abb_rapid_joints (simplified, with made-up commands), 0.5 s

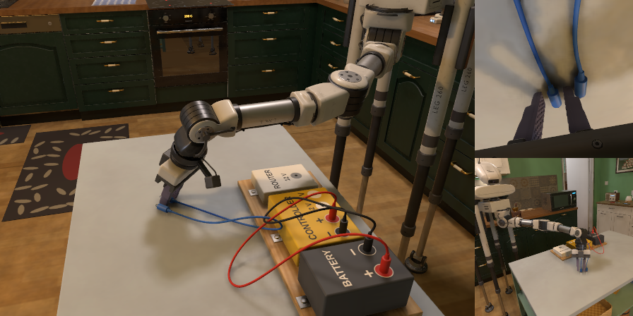R joints -20 83 80 44 83 76 -129, 960 -111 15, 12 -39 -91, 95 30 0, 26. Torso joints 571. Base. Camera 1396 530 544, -62 -61 -49, -70 72 0
MoveAbsJ [-19.6,83.3,80.4,43.9,83.0,76.2,-129.1], v10, fine, tool0;
g_MoveTo 25.5;
Set_torso [571.3];
Set_base [0.0,0.0,0.0];

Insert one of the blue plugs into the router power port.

MoveAbsJ [-19.6,83.4,80.4,43.9,83.0,76.3,-129.1], v10, fine, tool0;
g_MoveTo 0.5;
